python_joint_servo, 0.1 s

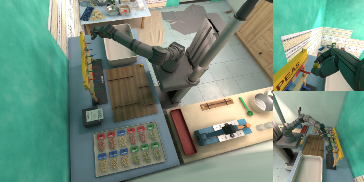R joints -40 59 -89 88 47 36 65, 599 -221 323, 62 -11 -77, -9 -99 7, 15, tips 13 25 104, 18 51 105, 3 52 105. Torso joints 539. Base. Camera 492 569 1001, -13 -42 -90, -97 23 3
arm.servo_j([-0.696, 1.027, -1.556, 1.544, 0.816, 0.632, 1.137])
arm.gripper.move(0.015)
arm.move_thumb(0.013, 0.025, 0.104)
arm.move_index(0.018, 0.051, 0.105)
arm.move_middle(0.003, 0.052, 0.105)
torso.move(0.539)
base.move(0.000, 0.000, 0.000)

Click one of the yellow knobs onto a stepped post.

arm.servo_j([-0.370, 0.912, -1.362, 1.209, 0.869, 0.670, 0.908])
arm.gripper.move(0.000)
arm.move_thumb(0.014, 0.041, 0.099)
arm.move_index(0.018, 0.043, 0.102)
arm.move_middle(0.004, 0.046, 0.103)
